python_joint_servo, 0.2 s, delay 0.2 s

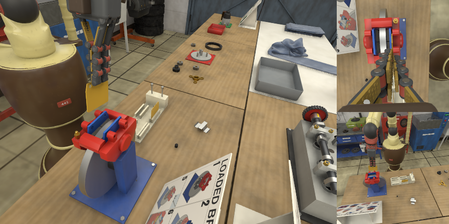R joints -4 12 18 86 -12 61 77, 638 -4 378, 7 -18 -98, -92 -39 1, 1. Torso joints 255. Base. Camera 1014 -165 605, -51 56 -65, 70 71 7
arm.servo_j([-0.075, 0.210, 0.316, 1.501, -0.209, 1.064, 1.343])
arm.gripper.move(0.001)
torso.move(0.255)
base.move(0.000, 0.000, 0.000)

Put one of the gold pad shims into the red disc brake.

arm.servo_j([-0.021, 0.237, 0.318, 1.478, -0.224, 1.043, 1.297])
arm.gripper.move(0.000)
